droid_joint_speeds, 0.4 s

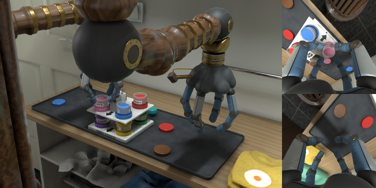R joints 8 -7 -2 99 0 -92 -1, 483 -280 123, 0 0 -100, 100 -8 0, 61, tips 0 -40 179, 41 0 179, 0 41 179, -41 0 179. L joints -10 -5 -11 99 -1 -94 16, 468 83 133, 0 0 -100, -100 9 0, 60, tips 0 40 179, 39 0 179, 0 -40 179, -39 0 179. Torso joints 763. Base. Camera -342 -539 571, 80 46 -39, 50 -86 1

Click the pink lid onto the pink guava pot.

[0.00, 0.00, 0.00, -0.01, 0.00, 0.00, 0.00, 0.68, 0.000, 0.000, 0.000, 0.000, 0.000, 0.000, 0.000, 0.000, 0.000, 0.000, 0.000, 0.000, 0.10, 0.17, 0.10, 0.02, 0.03, -0.17, 0.10, 0.68, 0.000, 0.000, 0.000, 0.000, 0.000, 0.000, 0.000, 0.000, 0.000, 0.000, 0.000, 0.000, 0.000, 0.000, 0.000, 0.000]
